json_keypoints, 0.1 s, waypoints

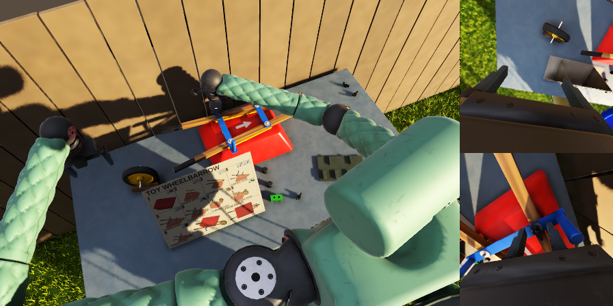R 854 114 160, 0 0 -100, 96 -27 0, 42. L 628 602 403, 0 0 -100, 0 -100 0, 110. Base. Camera -5 283 1303, 49 -11 -87, -35 -93 -8
{"right": {"points": [853.9, 113.9, 280.1, 823.8, 122.0, 160.2, 883.2, 105.4, 160.0]}, "left": {"points": [628.5, 601.5, 523.1, 628.2, 536.5, 403.2, 628.2, 666.5, 403.1]}, "base": [0.0, 0.0, 0.000]}

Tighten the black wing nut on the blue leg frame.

{"right": {"points": [853.0, 113.3, 295.4, 824.5, 102.5, 175.3, 881.9, 125.0, 175.5]}, "left": {"points": [628.1, 601.2, 523.4, 628.0, 536.3, 403.3, 628.0, 666.3, 403.4]}, "base": [0.0, -0.1, -0.001]}
